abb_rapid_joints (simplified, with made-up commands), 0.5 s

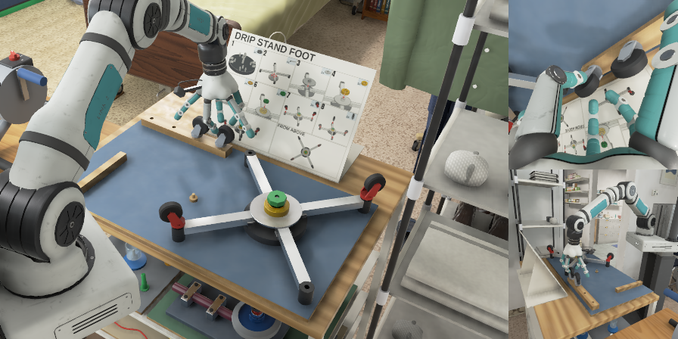R joints -34 52 70 -9 60 15, 627 346 103, 6 -12 -99, 92 39 0, 42, tips 0 -29 146, 113 -37 129, 17 24 147, -17 24 147, -113 -36 129. Torso joints 696. Base. Camera -55 -645 908, 49 61 -62, 80 -60 5
MoveAbsJ [-34.2,51.6,69.9,-8.7,60.0,15.4], v10, fine, tool0;
g_MoveTo 42.4;
Set_thumb [0.0,-29.0,146.4];
Set_index [112.6,-36.9,128.8];
Set_middle [17.3,23.8,146.7];
Set_ring [-16.9,23.8,146.7];
Set_little [-113.0,-36.4,129.0];
Set_torso [695.7];
Set_base [0.0,0.0,0.0];

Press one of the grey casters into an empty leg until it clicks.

MoveAbsJ [-33.7,54.9,70.3,-9.1,56.1,15.6], v100, fine, tool0;
g_MoveTo 28.3;
Set_thumb [0.0,-20.9,146.4];
Set_index [112.6,-37.0,128.7];
Set_middle [12.1,16.6,146.7];
Set_ring [-11.8,16.6,146.7];
Set_little [-112.4,-36.7,129.6];
Set_base [-0.1,0.0,0.0];
